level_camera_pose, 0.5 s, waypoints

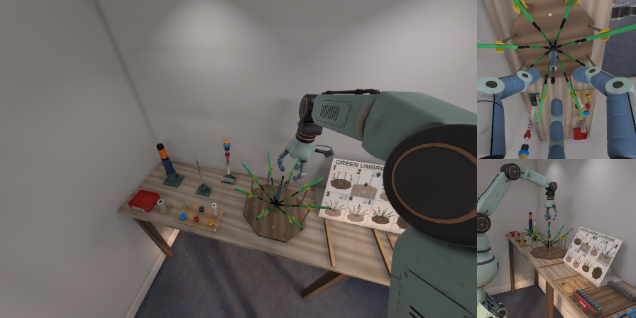R 207 442 428, -5 100 0, -76 -4 -64, 50, tips 0 -33 147, 28 16 147, -28 17 147. Base. Camera 740, 0 67 75, 100 0 0
R552611357495600500424496436050t500500500i500500500m500500500 B500500500

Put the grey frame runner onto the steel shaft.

R575606341495600499424496436050i501500500
